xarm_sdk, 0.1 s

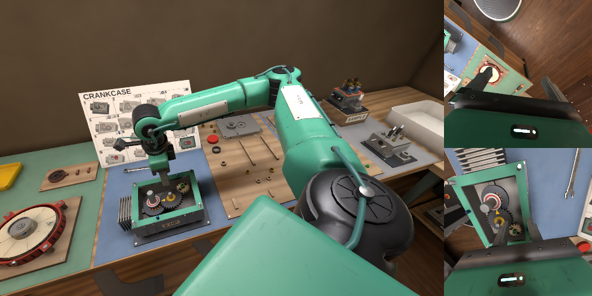R 505 -240 115, 0 0 -100, 86 -52 0, 39. L 465 316 428, 0 0 -100, 0 100 0, 110. Base. Head -49 42. Camera 110 -63 598, 49 -55 -68, -75 -66 0
right.set_servo_cartesian([505.0, -239.7, 115.0, -179.9, 0.2, 58.8])
right.set_gripper_position(305)
left.set_servo_cartesian([465.2, 315.9, 428.2, 180.0, -0.1, -180.0])
left.set_gripper_position(850)
base.move(0.0, 0.0, 0.0)
head.move(-48.7, 42.3)

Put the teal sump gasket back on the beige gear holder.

right.set_servo_cartesian([520.3, -249.0, 113.5, -180.0, -0.2, 58.8])
right.set_gripper_position(274)
left.set_servo_cartesian([465.0, 316.0, 428.3, 180.0, -0.1, -180.0])
base.move(0.1, -0.1, 0.0)
head.move(-48.5, 42.4)
